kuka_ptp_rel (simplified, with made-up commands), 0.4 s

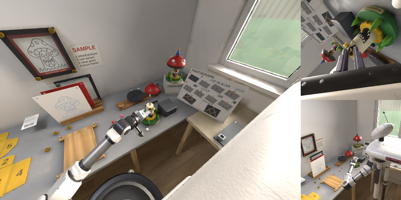R joints -64 61 101 138 127 40 108, 619 -252 896, 35 -84 -42, 28 52 -81, 15. Torso joints 618. Base. Head -31 43. Camera 241 -43 1415, 63 -38 -68, -52 -85 0

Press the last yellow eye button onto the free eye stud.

PTP_REL {A1 2.13, A2 -2.60, A3 0.55, A4 -0.98, A5 4.25, A6 1.26, A7 -1.82}
GRIP(0.0)
